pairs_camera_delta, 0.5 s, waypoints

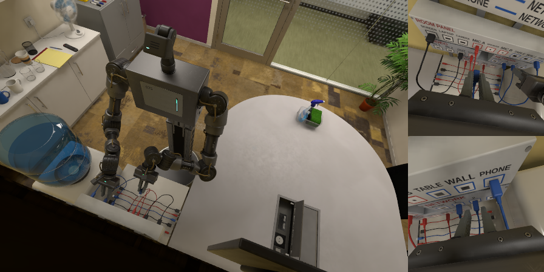R -539 324 1058, -29 90 34, -94 -33 9, 23. L -323 279 999, -35 88 32, -92 -38 5, 13. Base. Camera 2128, 11 -52 -85

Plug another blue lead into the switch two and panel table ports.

R: position x=+34 y=-100 z=-21 rotation rx=-0.2 ry=+2.5 rz=+1.3 | L: position x=-3 y=-1 z=+0 grip=-13 | base forward=+0 left=+0 turn_left=+0.0
